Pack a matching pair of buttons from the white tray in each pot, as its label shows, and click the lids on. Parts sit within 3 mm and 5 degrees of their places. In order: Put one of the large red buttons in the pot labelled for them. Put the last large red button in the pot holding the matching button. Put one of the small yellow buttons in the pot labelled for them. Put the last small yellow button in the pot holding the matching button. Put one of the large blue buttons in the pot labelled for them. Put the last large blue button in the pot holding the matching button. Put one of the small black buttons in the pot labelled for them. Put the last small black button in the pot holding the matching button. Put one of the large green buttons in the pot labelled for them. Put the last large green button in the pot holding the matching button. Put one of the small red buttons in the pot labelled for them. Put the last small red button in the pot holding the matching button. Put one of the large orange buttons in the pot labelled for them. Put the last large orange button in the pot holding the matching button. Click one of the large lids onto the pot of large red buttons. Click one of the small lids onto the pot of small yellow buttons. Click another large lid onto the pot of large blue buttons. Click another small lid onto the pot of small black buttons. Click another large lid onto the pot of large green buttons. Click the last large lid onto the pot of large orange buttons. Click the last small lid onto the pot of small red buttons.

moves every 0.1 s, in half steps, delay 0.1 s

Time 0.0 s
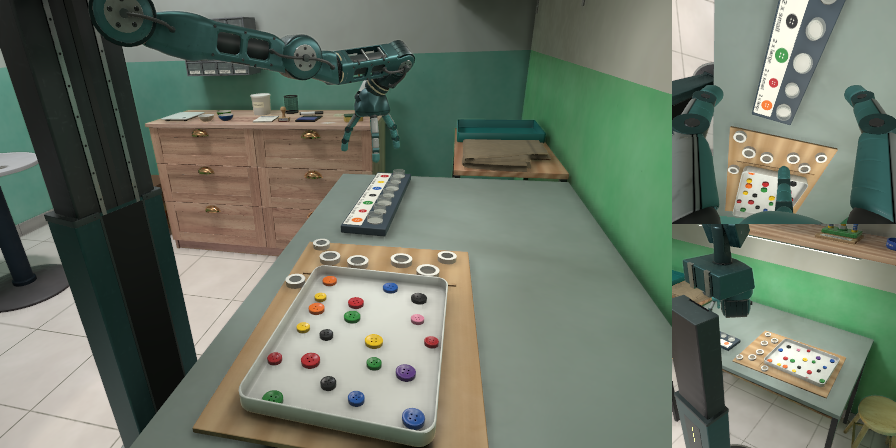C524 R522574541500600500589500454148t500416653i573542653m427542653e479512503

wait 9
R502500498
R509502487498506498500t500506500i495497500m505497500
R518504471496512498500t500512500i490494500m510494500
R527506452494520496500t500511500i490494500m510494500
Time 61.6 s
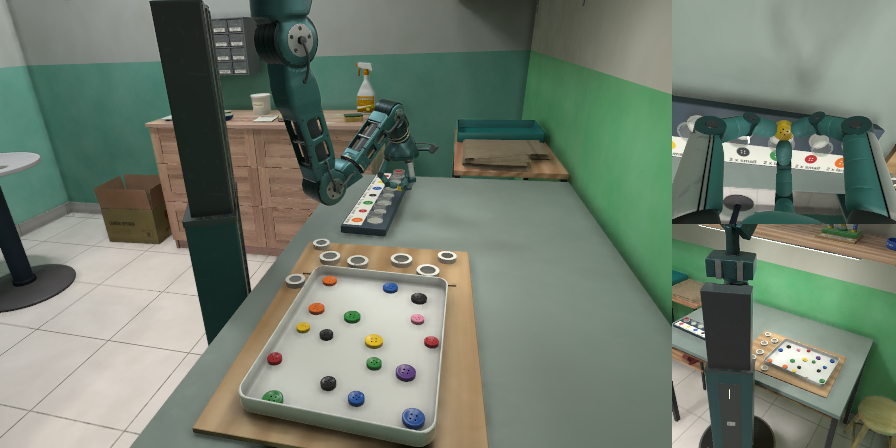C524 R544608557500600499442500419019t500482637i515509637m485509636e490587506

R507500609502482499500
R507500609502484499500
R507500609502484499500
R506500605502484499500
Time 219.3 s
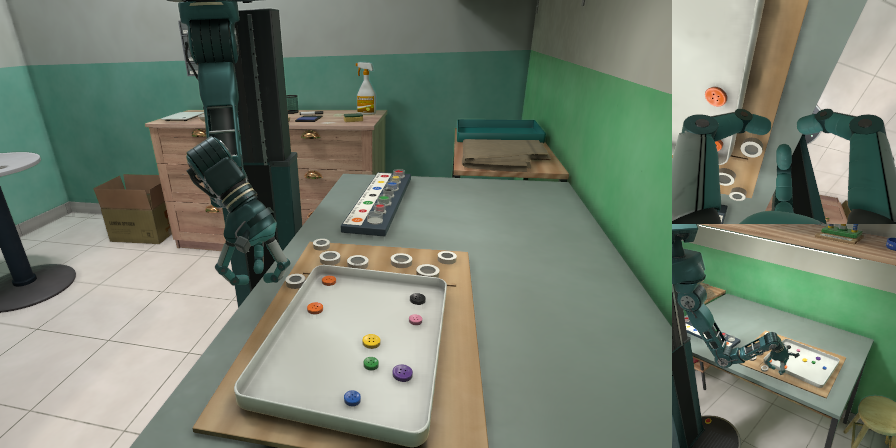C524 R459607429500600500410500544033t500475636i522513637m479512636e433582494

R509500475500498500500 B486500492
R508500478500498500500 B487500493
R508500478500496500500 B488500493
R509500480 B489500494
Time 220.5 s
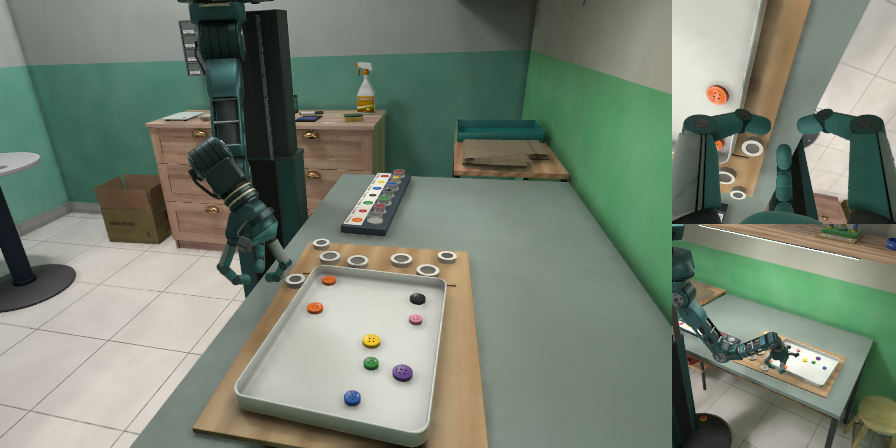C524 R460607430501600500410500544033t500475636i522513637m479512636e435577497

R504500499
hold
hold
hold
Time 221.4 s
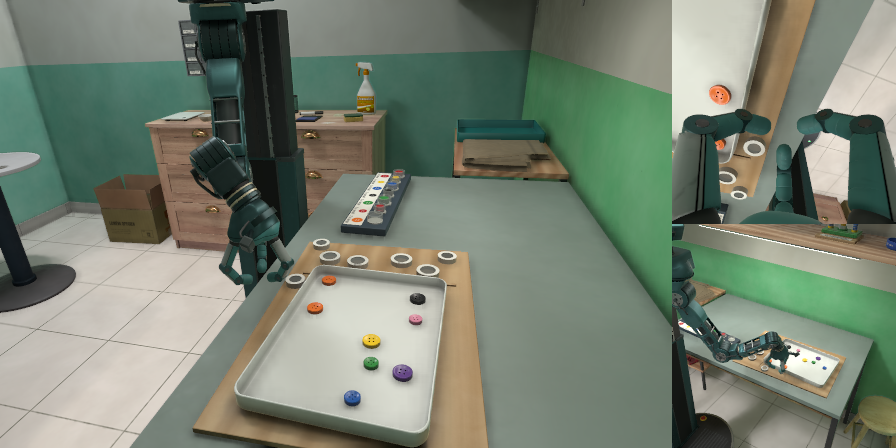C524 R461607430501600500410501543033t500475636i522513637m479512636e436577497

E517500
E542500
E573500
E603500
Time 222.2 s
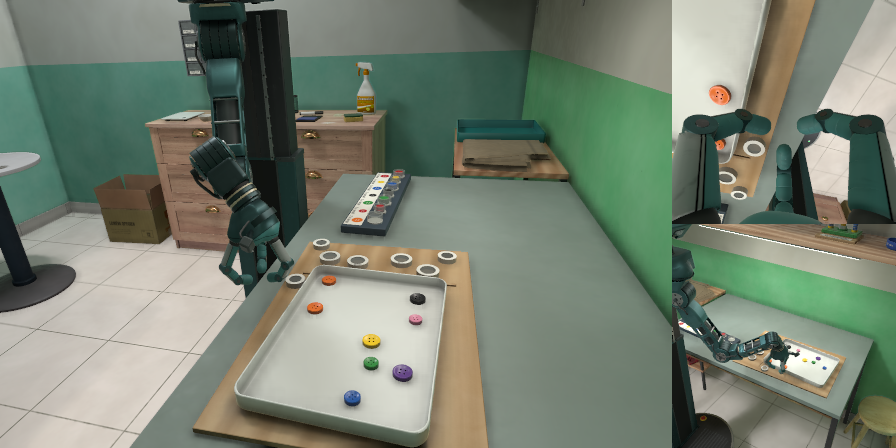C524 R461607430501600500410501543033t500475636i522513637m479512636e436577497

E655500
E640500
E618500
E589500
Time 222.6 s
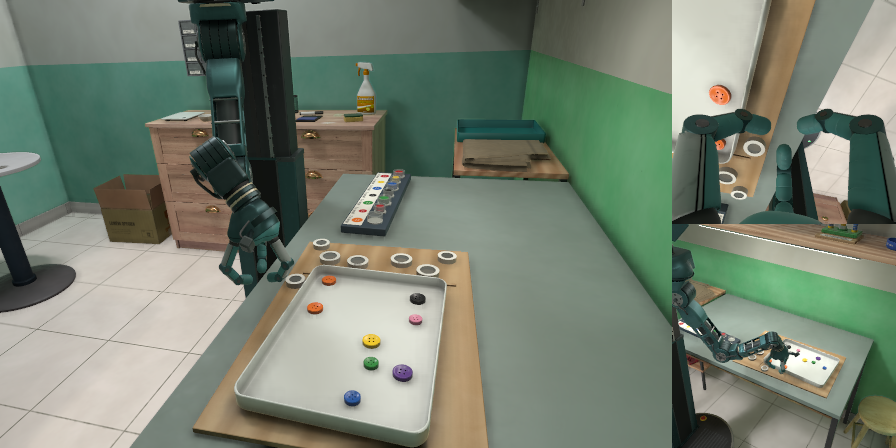C524 R461607430501600500410501543033t500475636i522513637m479512636e436577497

E556500
hold
hold
hold
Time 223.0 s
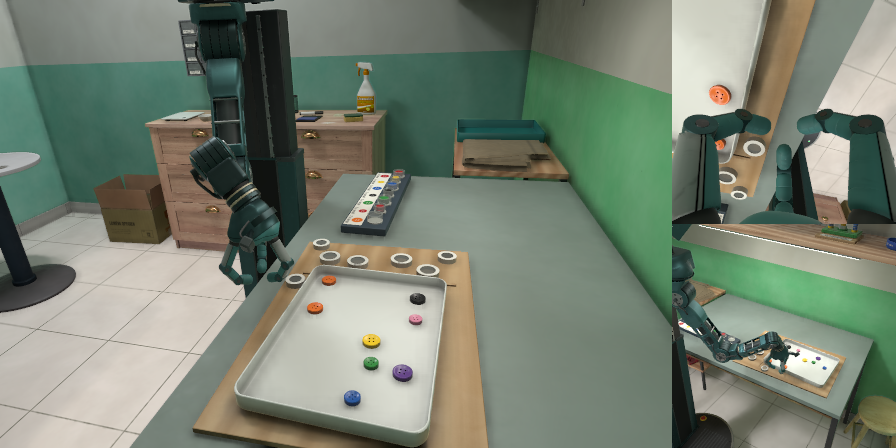C524 R461607430501600500410501543033t500475636i522513637m479512636e436577497

hold
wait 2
R511502498
R526502496
R547506494500494500500
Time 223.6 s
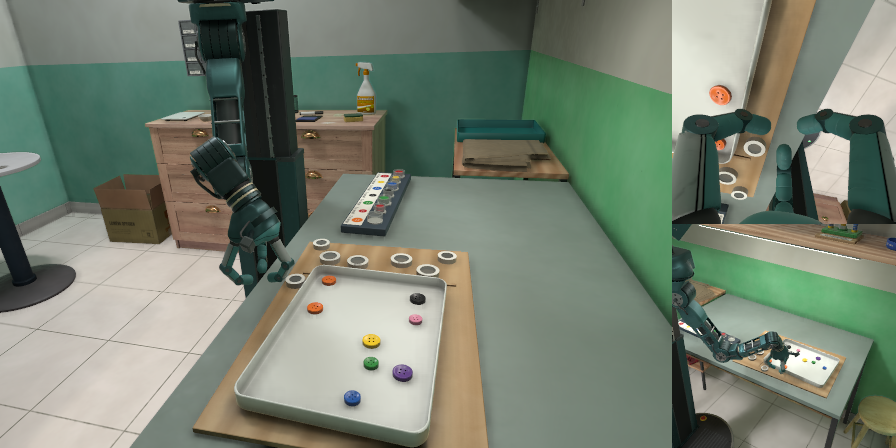C524 R462608429501600500410501543033t500475636i522513637m479512636e436577497

R567508489500490500500
R582514488500484500500
R586520486498482501500
R570530490498482501500
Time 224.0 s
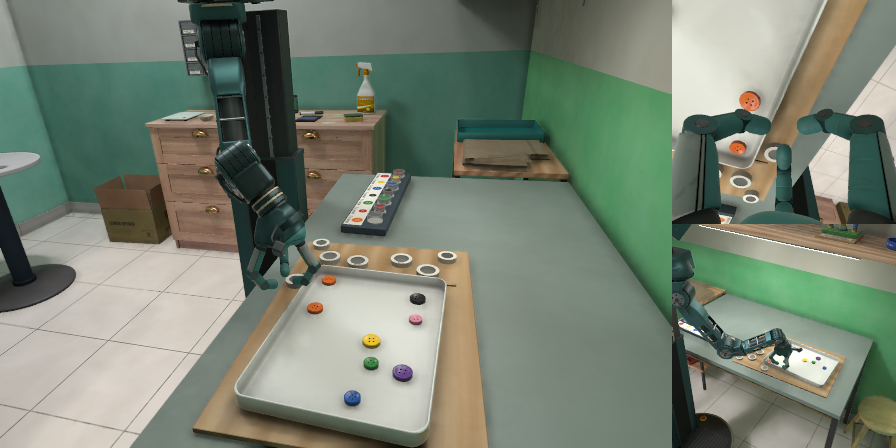C524 R475610427500600501407500537033t500475636i522513637m479512636e442574494

R547534494499484498500
R524530498
R509520498499496498500
R500512500
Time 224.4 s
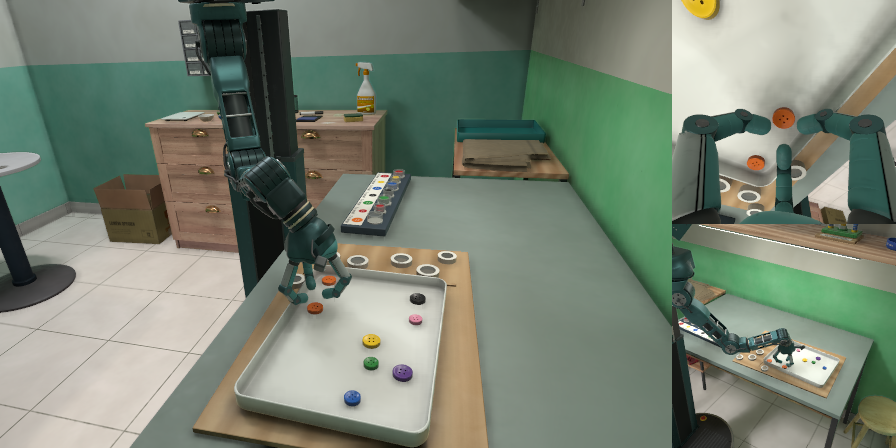C524 R487617426500600500404500526033t500475636i522513637m479512636e447571491

hold
R500500500500500500500
R500498500
hold
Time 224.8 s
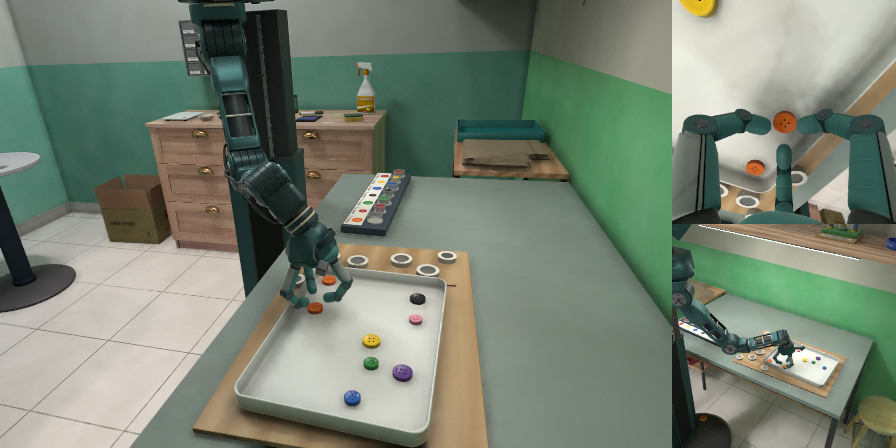C524 R487618426500600500403500526033t500475636i522513637m479512636e447571491

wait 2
R500506500
R500512500
R498520501
R498524501
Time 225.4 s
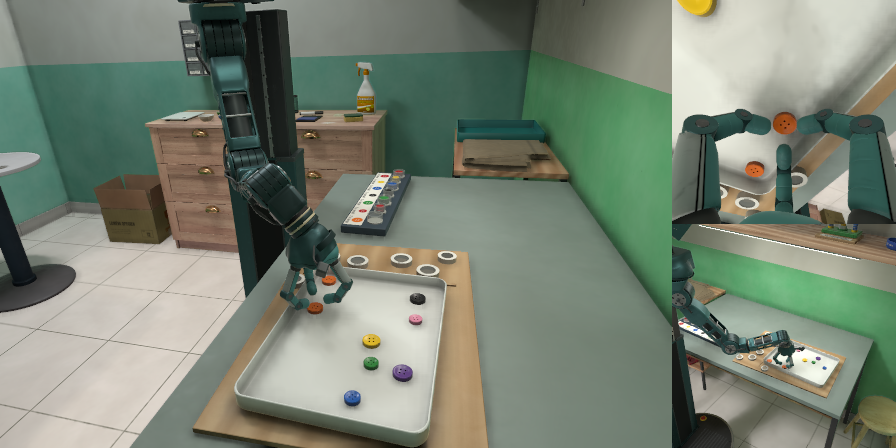C524 R487619426500600500403500526033t500475636i522513637m479512636e447571492

R499518498
R499512498
hold
hold
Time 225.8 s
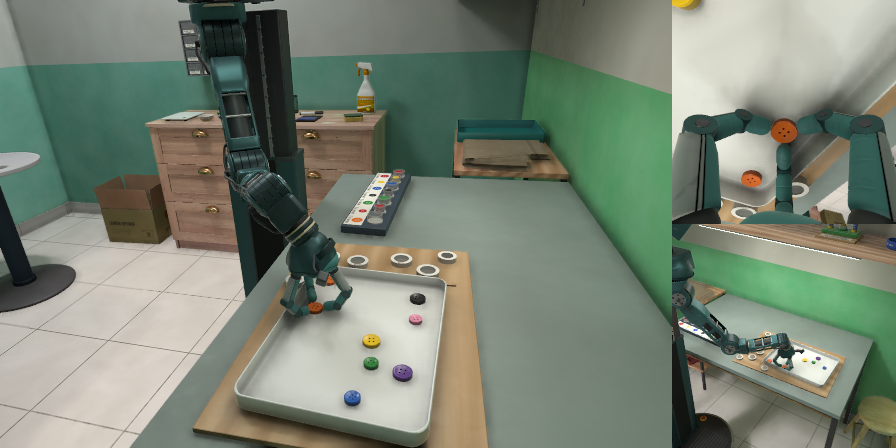C524 R486623426500600500403500526033t500475636i522513637m479512636e447572492

hold
Rt500506501i495497500m504498500
hold
Rt500505500m504498500
Rt500499499i499499499m501500499
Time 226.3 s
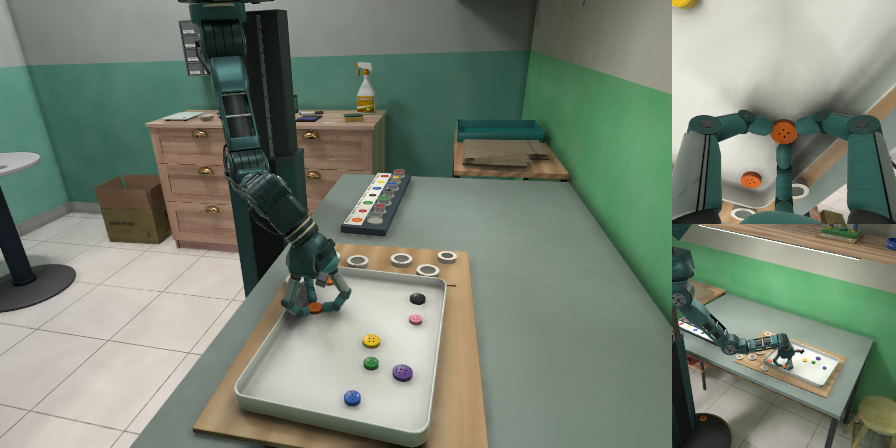C524 R486623426500600500403500526026t500480637i519511637m481511637e447572492

Rt500501498i496498497m504498497
Ri495497497m505497497
Rt500503498i495497497
Rm506497497
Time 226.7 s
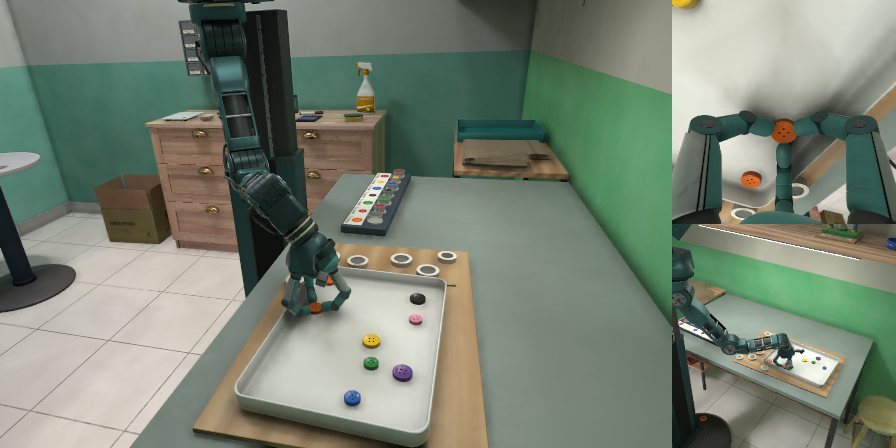C524 R486623426500600500403500526025t500479636i518510636m481511636e447572492

Rt500504498i494496496
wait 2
R500498500
R500494500
R500486500
R501474502
R502452506500498500500
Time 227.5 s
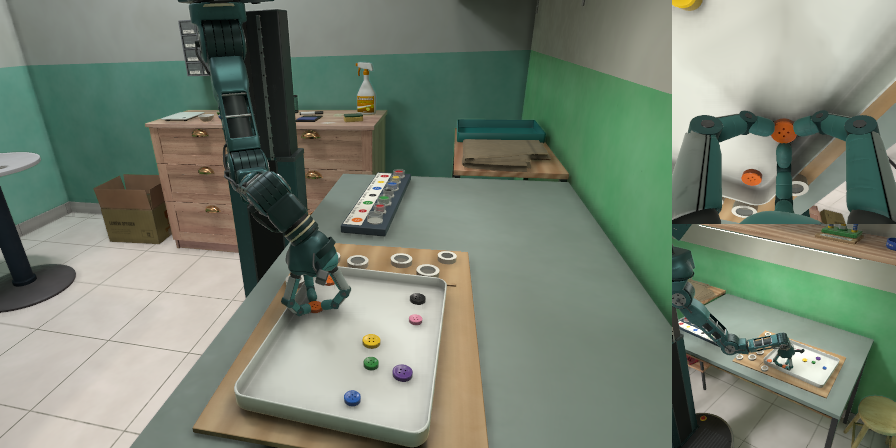C524 R486622426500600500403500526025t500479636i518510636m481511636e447572492

R506434516500496500500
R518444548500492500500
R528464581501492502500i493496496m507496496
R535484602501492502500t500505497i492495495m508495495
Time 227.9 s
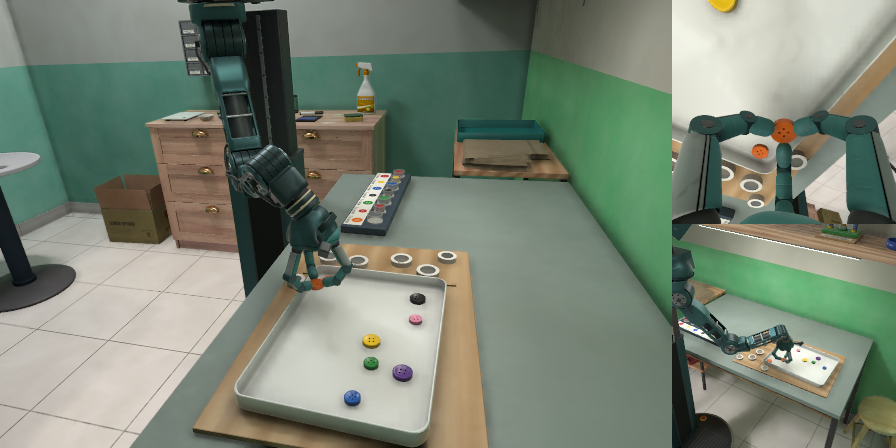C524 R489609433500600499402500522025t500479636i518510636m481511636e448574496

R538496605500490500500t500506497i491495495m509495495
R538502605502490499500
R538500605503492500500
R536500603503492500500m509495494
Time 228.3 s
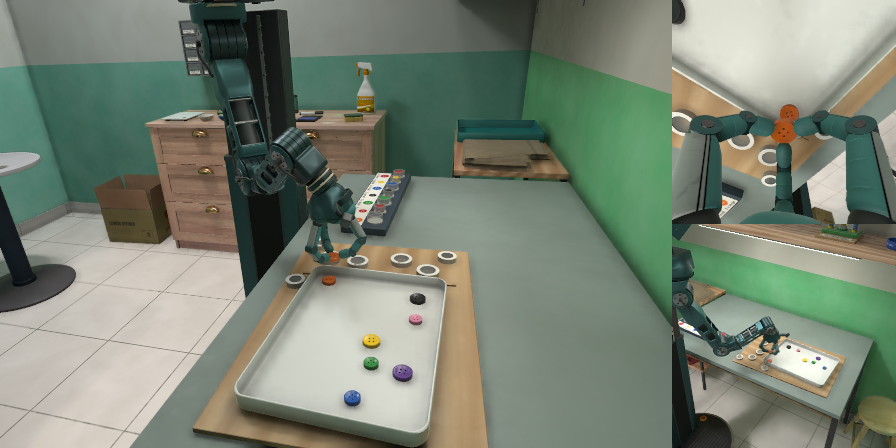C524 R496608453500600499401500516025t500479636i518510637m481511636e449580507

R538502605500492500500t500504497i494496496m506496496
R538502605500492500500
R538500605503490500500
R538500602503490500500
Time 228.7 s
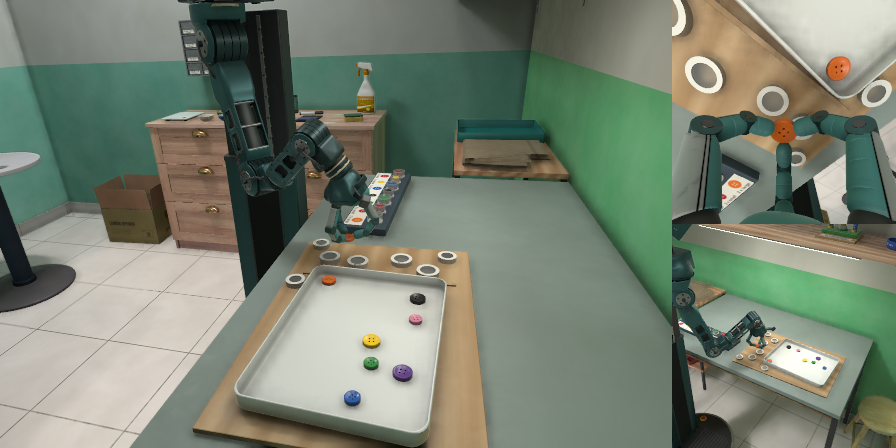C524 R505608479500600499400500509025t500479636i518510637m481511636e448585522

R536500603502492499500i493496495m507496495
R536500603502492499500t500504498i494496496m506496496
R536500603500490500500
R535500599500490500500
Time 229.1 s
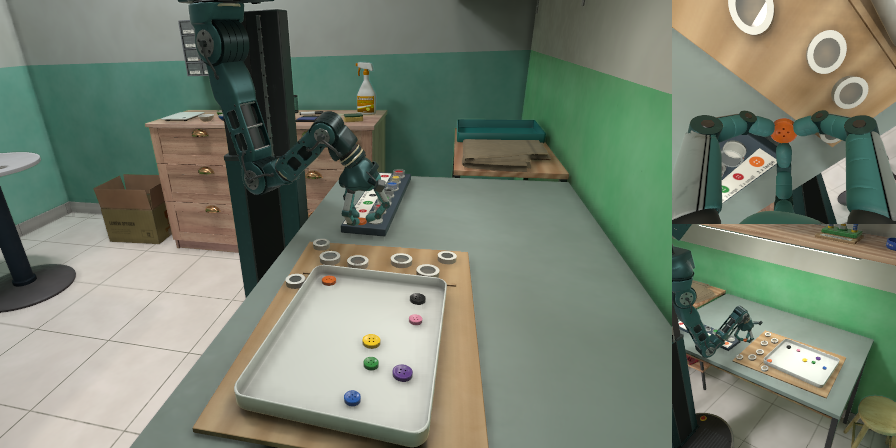C524 R512608498500600500400500503025t500479636i518510637m481511636e448586529

R534502592502492499500
R529504576502494499500
R521508558503494500500
R514510538
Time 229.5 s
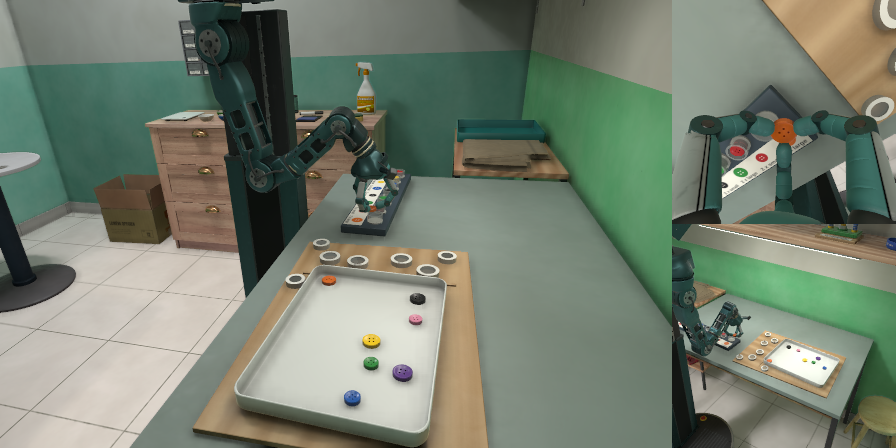C524 R520609518500600499400500497025t500479636i518510637m481511636e449586534

R507510520500498500500
R502506509
hold
hold
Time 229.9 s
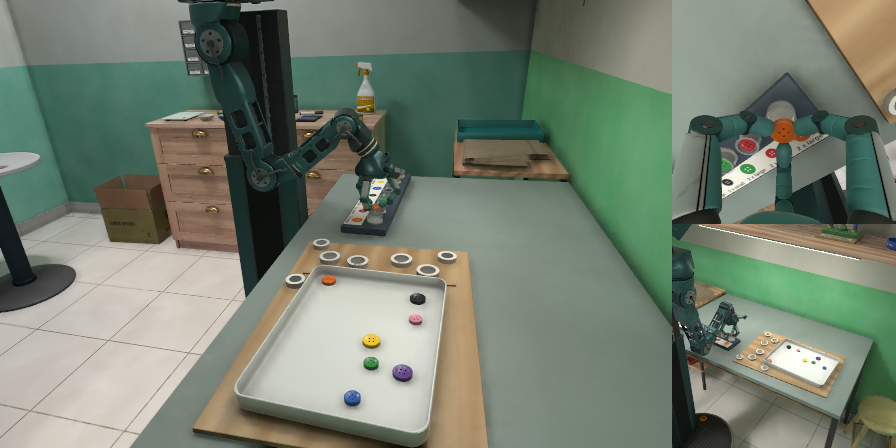C524 R522610524500600500400500495025t500479636i518510637m481511636e449587536

hold
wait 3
R501506502
R504512502
R504518502
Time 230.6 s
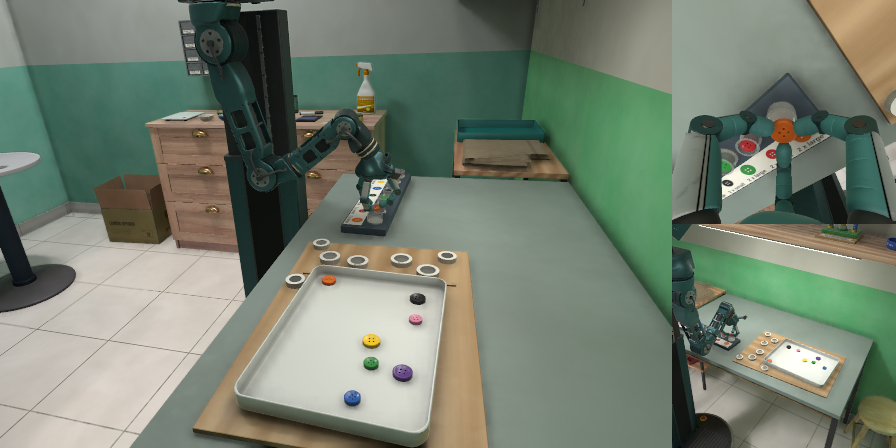C524 R522611524500600500400500495025t500479636i518510637m481511636e449587536

R503522503
R501518502
R500510500
hold
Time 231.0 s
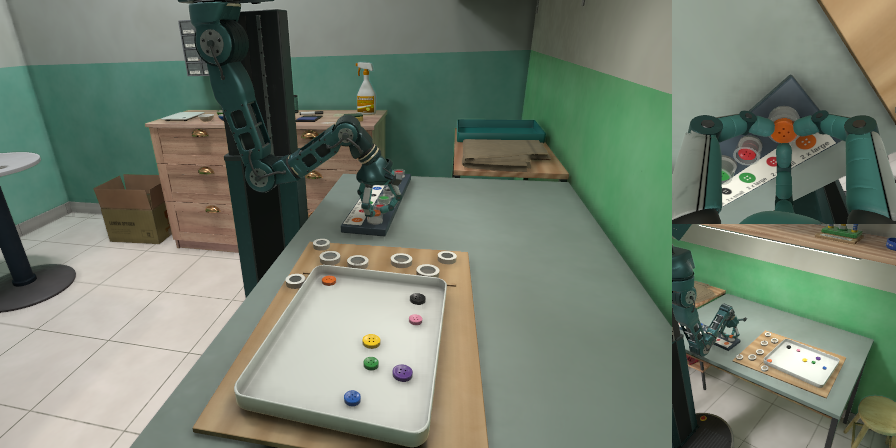C524 R523615524500600500400500495025t500479636i518510637m481511636e447587536

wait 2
Rt500502499i497498498m503498498
Rt500501500i499500500m501500500
Rt500499500i501500500m499500500
Rt500498500i502501500m498501500
Rt500497500i503502500m497502500
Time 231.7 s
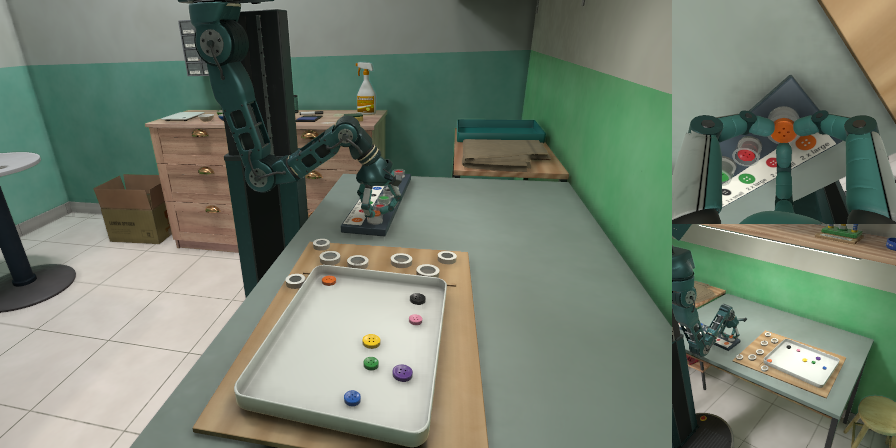C524 R522615524500600500400500495025t500479636i518510637m481511637e447587536

Rt500497500i503502500
hold
hold
Rt500499500
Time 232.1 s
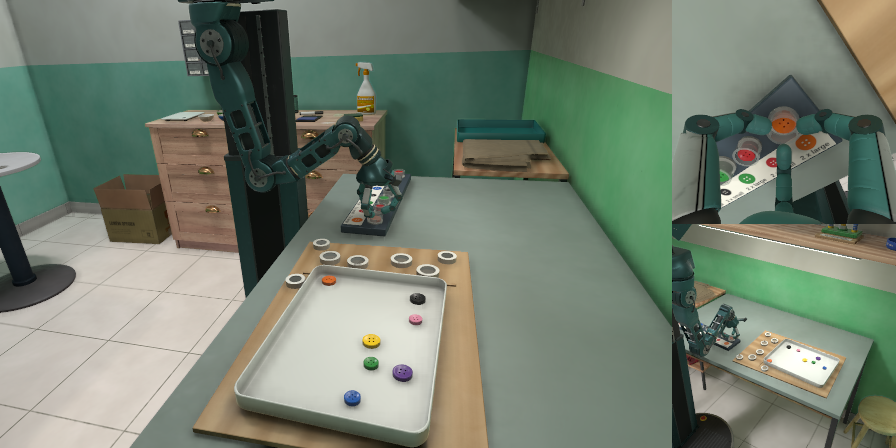C524 R522615524500600500400500495033t500475636i521512637m478512637e447587536

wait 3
R500488500t500495500i505503500m495503500
R497476497t500491503i509505504m491505504
R488460484t500488509i511506509m490506509
R477452464500504500500t500486515i513508515m487508515
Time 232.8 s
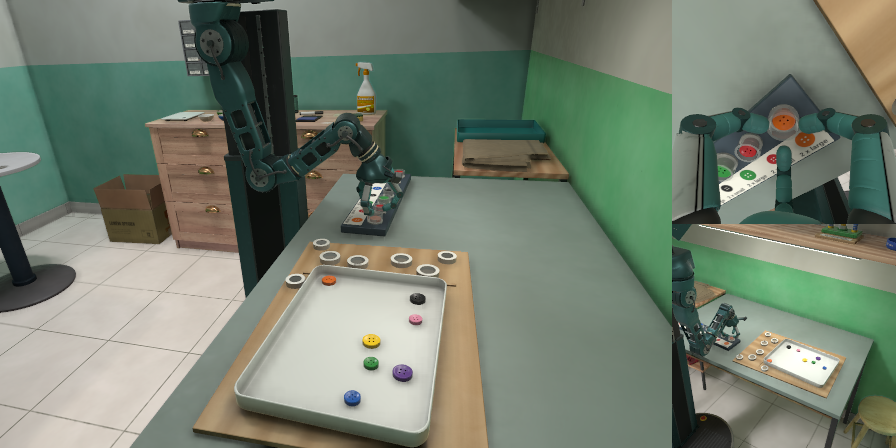C524 R522613524500600500400500495042t500471637i525515637m475515637e448587536

R459464437500506500500
R445482415500506500500
R439494408501508502500t500498502
R437500406501508502500t500499500
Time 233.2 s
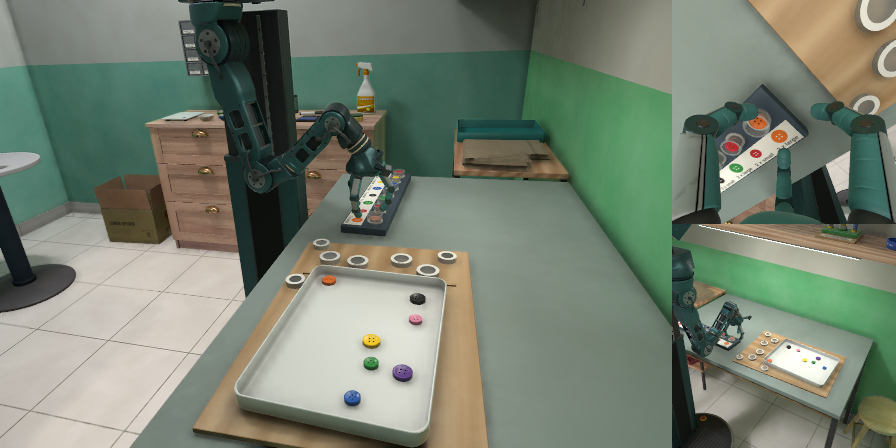C524 R513605509501600500400501499071t500457652i539522652m461522652e446587531

R439502408498506501500t500499500
R439500408498508501500
R439500408498508501500
R437500406498508501500
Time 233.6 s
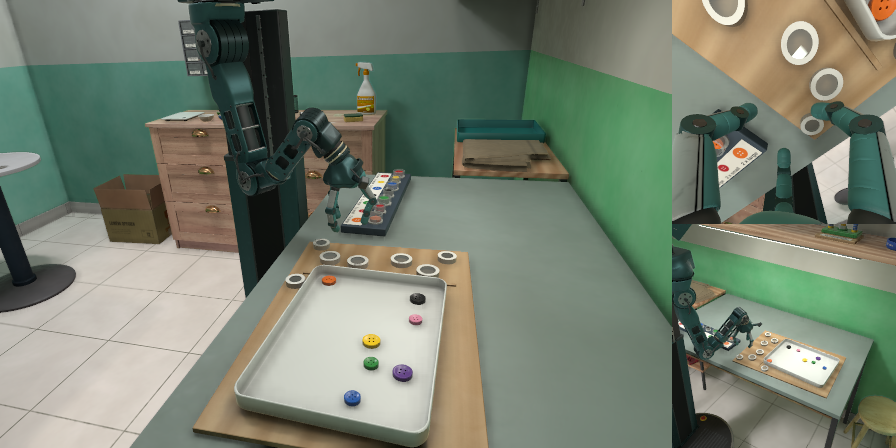C524 R501605491500600500400500504072t500456652i539522652m461522652e443587527

R439500408498508501500
R439500408500506500500
R443506412500506500500
R448512418498508501500
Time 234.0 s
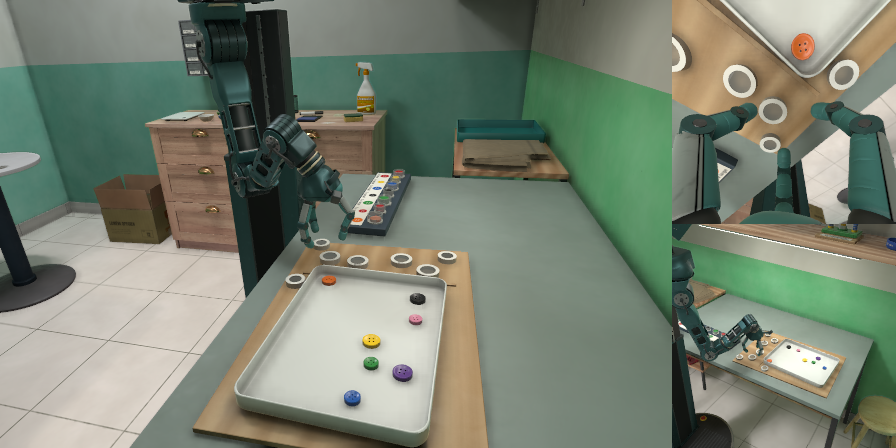C524 R487605471501600501400501510072t500456652i539522652m461522652e442585519

R459524437498508501500
R472532458498506501500
R486530478
R493522492
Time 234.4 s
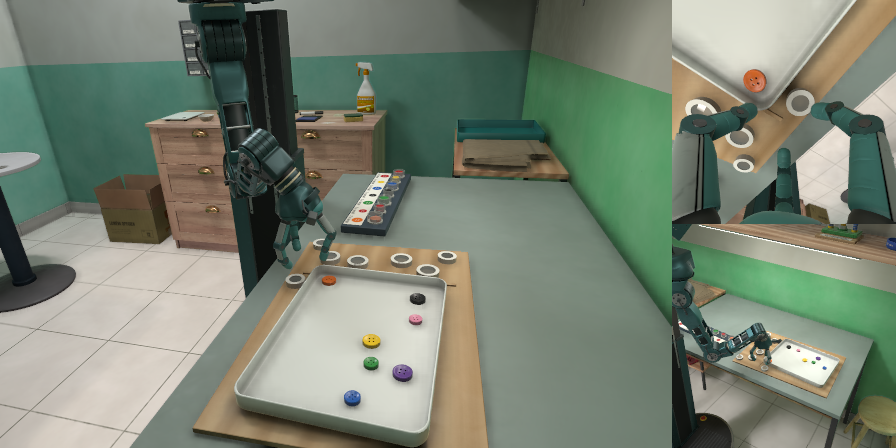C524 R478610457500600501401500515072t500456652i539522652m461522652e440584513

R497512500
R500504500
hold
hold
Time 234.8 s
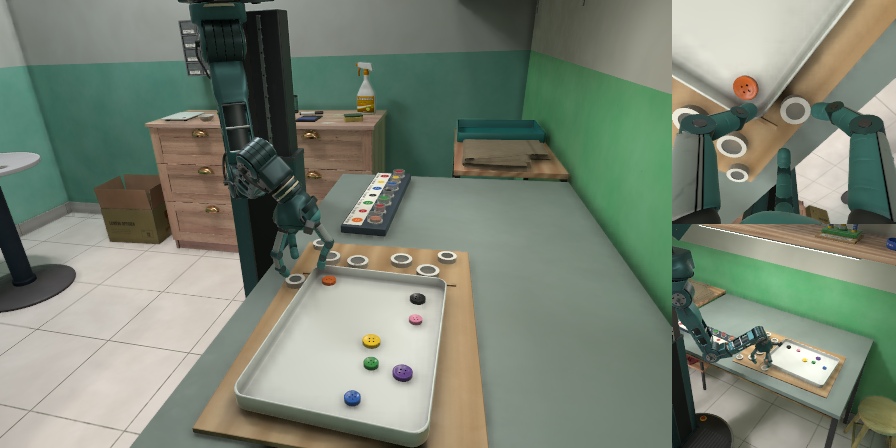C524 R477613456500600500401500515072t500456652i539522652m461522652e439584514

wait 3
R502506499500498500500
R502514499500496500500
R503522500500494500500
R503524500500494500500
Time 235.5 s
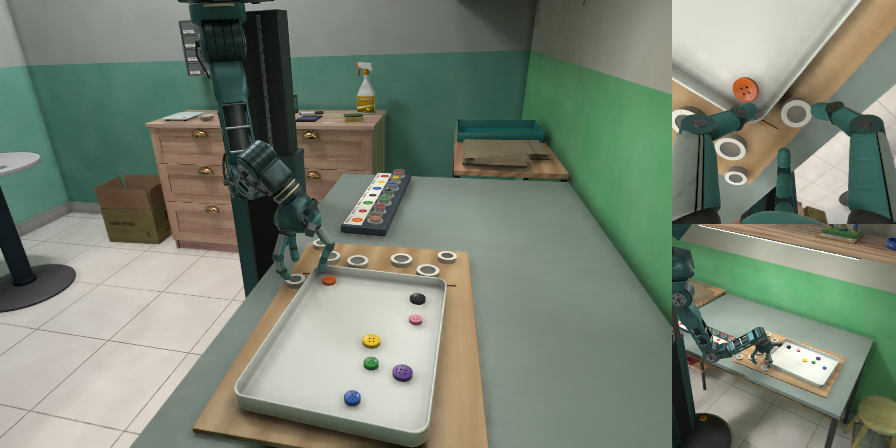C524 R478615456500600500401500513072t500456652i539522652m461522652e439584514

R500518500500496500500
R500510500
R498506501
R500506500
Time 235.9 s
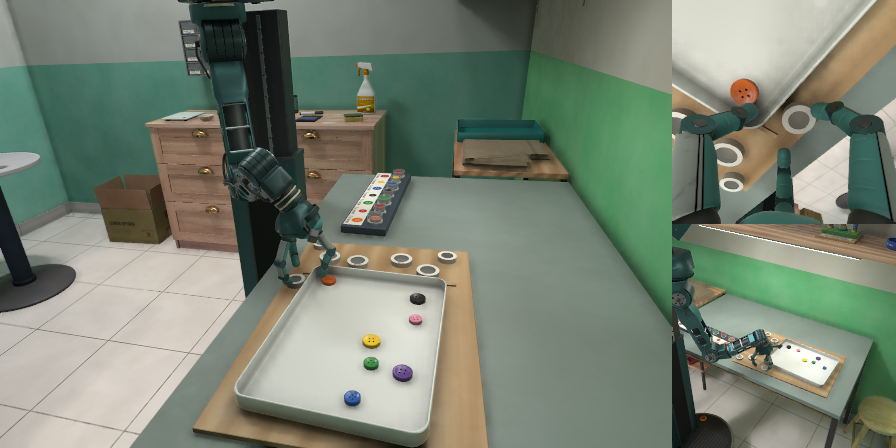C524 R478618456500600500401500510072t500456652i539522652m461522652e439585515

R505506493t500499500
R512506487
R521504482
R526504478t500498501
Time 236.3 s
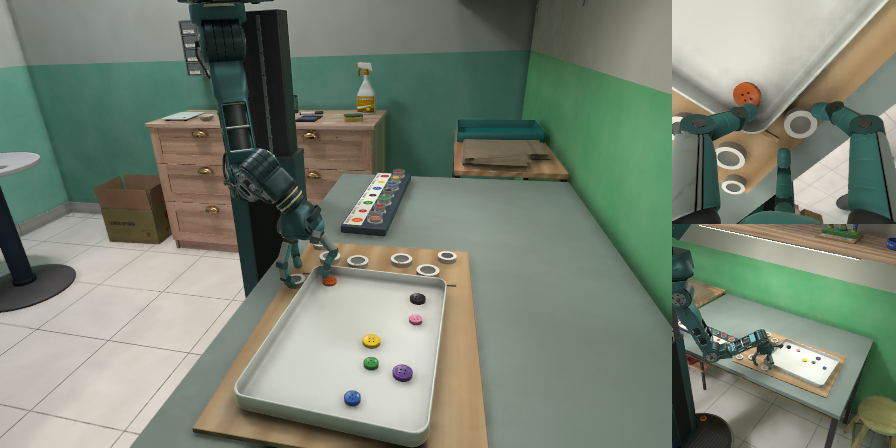C524 R480618454501600500401501510072t500457652i539522652m461522652e439584514

R523504480
R515504487
R508502493t500498501
R502498499
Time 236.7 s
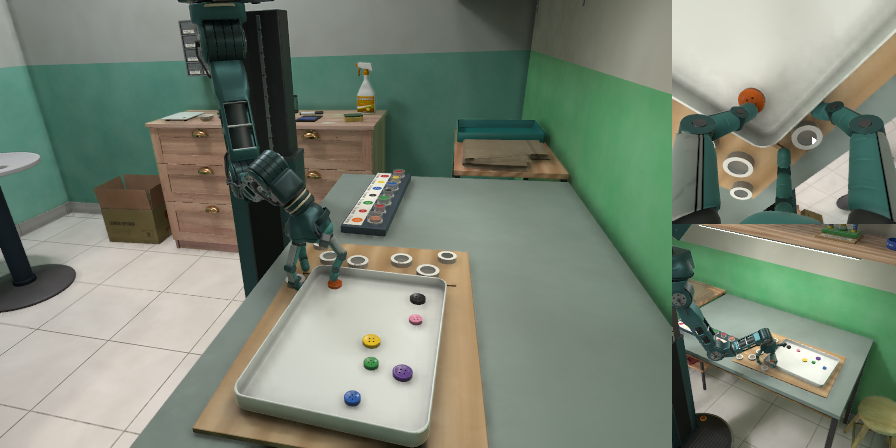C524 R484618450501600500401501510072t500456652i539522652m461522652e442582510

hold
hold
Rt500501500
R500498500t500503496i497498496m503498496
R502494499t500508491i493496489m508496489
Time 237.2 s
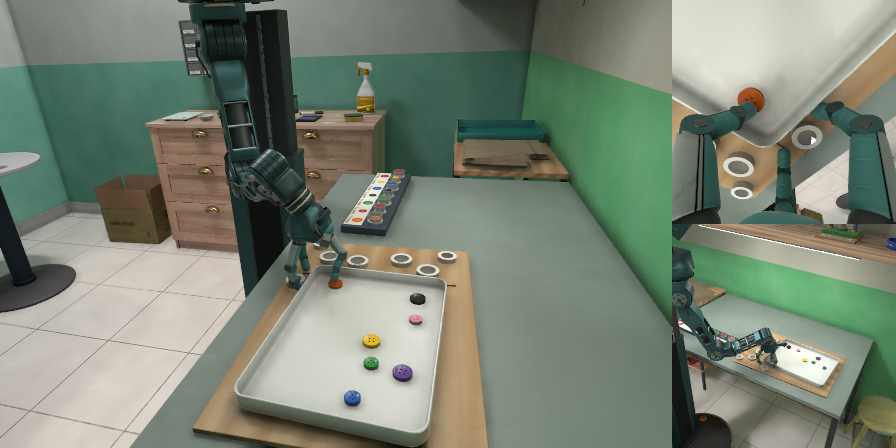C524 R484618450500600500401500511073t500455653i539522652m461522652e442582510

R503488497500498500500t500511487i490494485m510494485
R516486494500490500500t500511487i491495488m509495488
R533488490500482500500t500510492i491495494m509495494
R545492485500474500500i497498498m503498498
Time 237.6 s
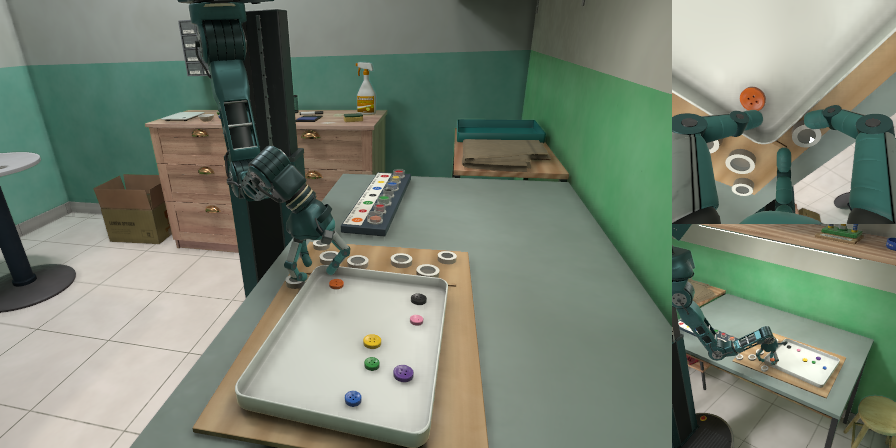C524 R485616450500600500400500508049t500466640i528516639m472516638e443581508

R549496484500470500500i496498499m504498499
R544500486500472500500t500503500
R533502490500476500500t500494504i497498499m503498499
R522502492500484500500t500502500i498499500m501499500
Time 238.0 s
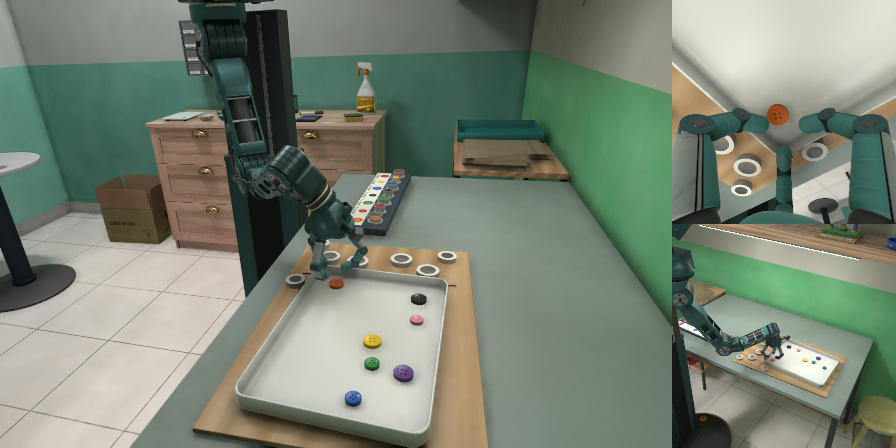C524 R495615446500600500401500487037t500473637i523513636m477513636e449576501

R512502495500492500500
R504502499500496497500
hold
R499502498500500500500
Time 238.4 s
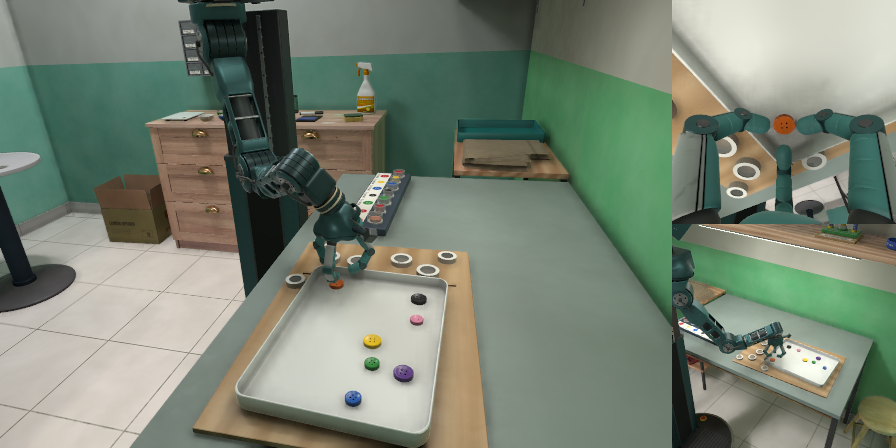C524 R499615445500600500402500479034t500474637i522512636m478513636e451574498

hold
R500500500
hold
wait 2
R496508501
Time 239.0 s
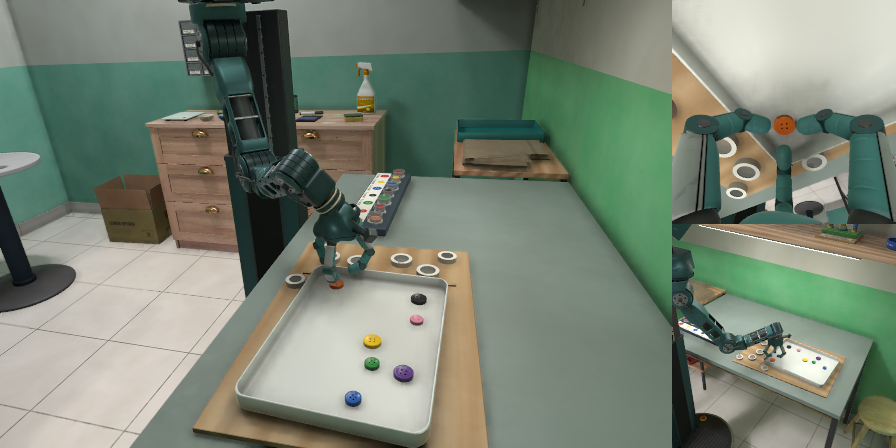C524 R498616445500600500402500479034t500475637i521512636m478513636e451574498

R493518504
R491528505
R491530505
R495524504
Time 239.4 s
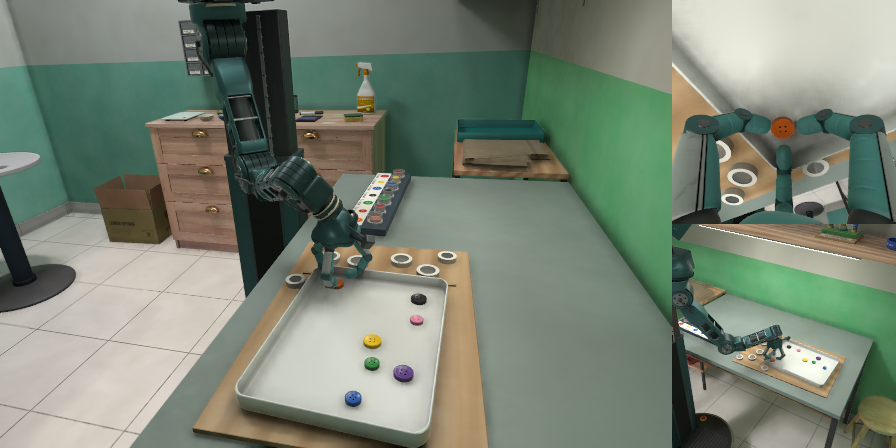C524 R497621446500600500402500479034t500475637i521512636m478513636e450576500

R498514501
R500508500
R502502499
R505500496
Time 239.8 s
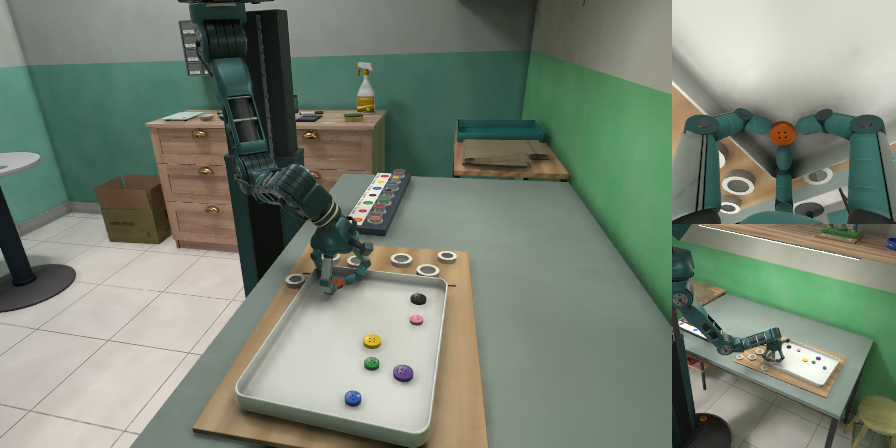C524 R497623446500600500402500479034t500475637i521512636m478513636e450576500

R509498492
R514498488
R517500486
R514500488
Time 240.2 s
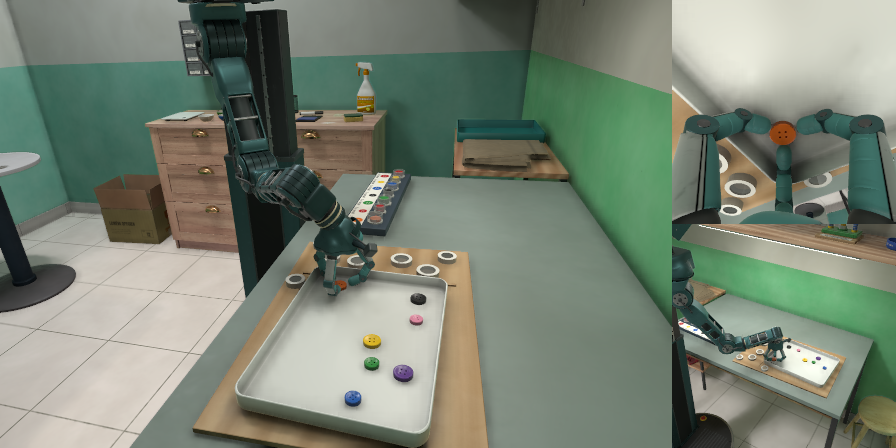C524 R499623444500600500402500479034t500475637i521512636m478513636e452574498

R509498492
R505496496
R502492499
R500484500
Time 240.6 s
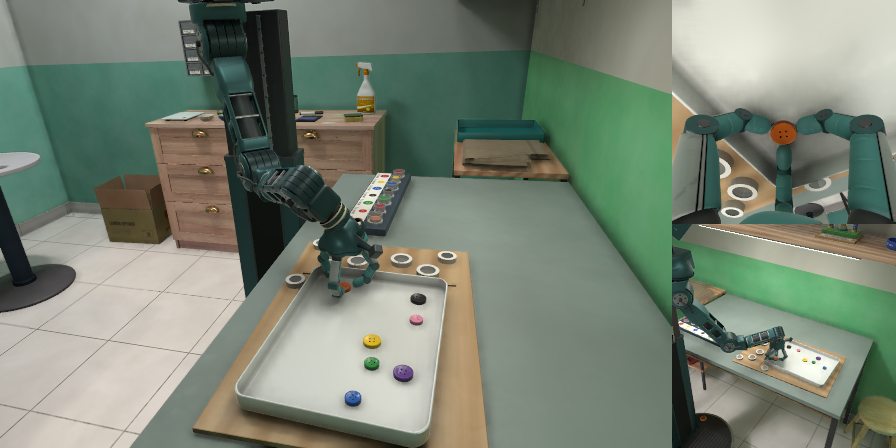C524 R501622443500600500402500479034t500475637i521512636m478513636e453573497

R498478501
R498480504
R497486508
R498492507
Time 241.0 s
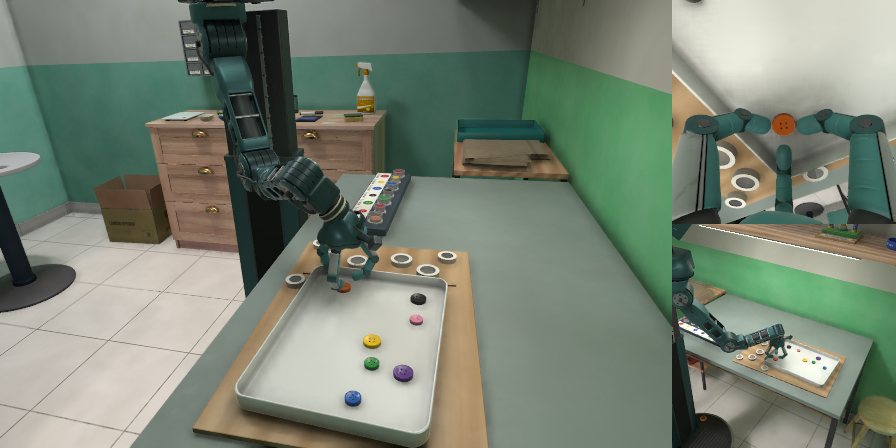C524 R500618443500600500402500479034t500475637i521512636m478513636e453573497

hold
hold
hold
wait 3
R499506498
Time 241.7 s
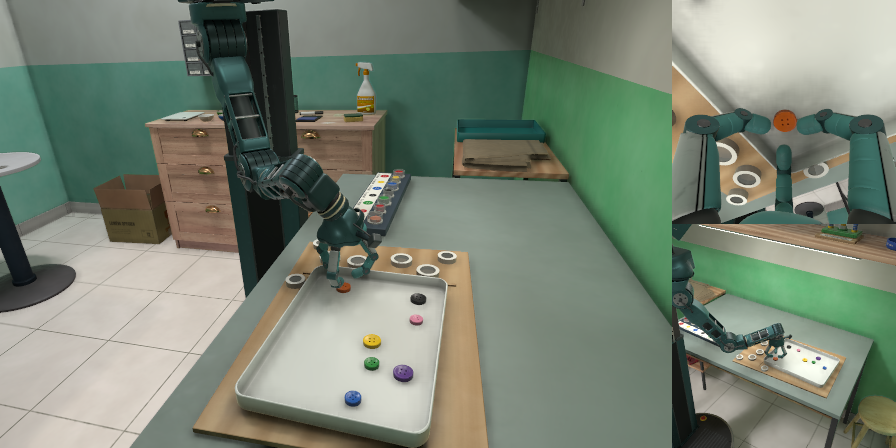C524 R500618444500600500402500479034t500475637i521512636m478513636e452573497

R499512498
R499520498
R499524498
R499520498
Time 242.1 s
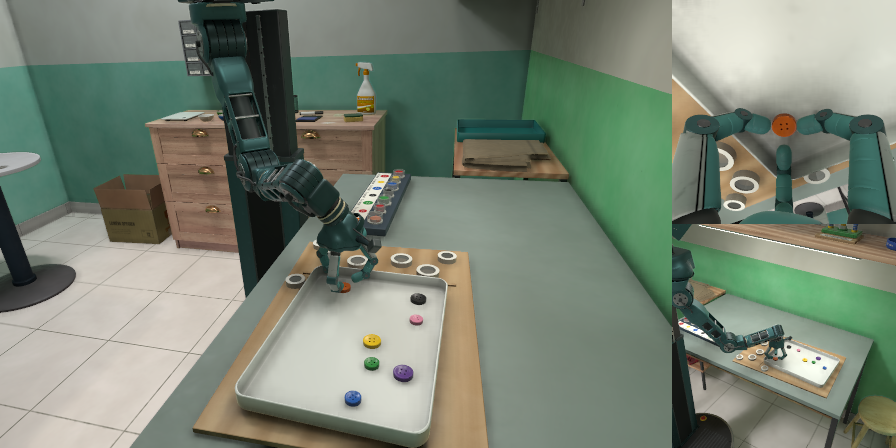C524 R500621444500600500402500479034t500475637i521512636m478513636e452574497

R500512500
hold
R500502500
hold
